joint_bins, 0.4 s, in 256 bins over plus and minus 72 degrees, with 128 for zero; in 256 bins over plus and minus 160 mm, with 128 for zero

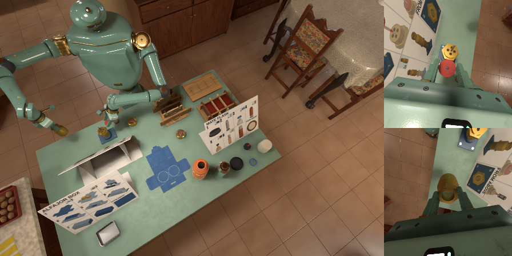R joints 118 47 -117 89 -103 97 -138, 514 -305 283, -1 0 -100, 57 82 -1, 42. L joints 63 23 -71 108 -147 80 -9, 457 -43 192, 26 -53 -81, -89 -45 1, 41. Torso joints 376. Base. Camera 1009 459 1303, -39 4 -92, 7 100 2

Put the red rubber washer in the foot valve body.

128 128 128 128 128 128 128 74 128 126 127 127 128 128 127 82 128 128 128 128
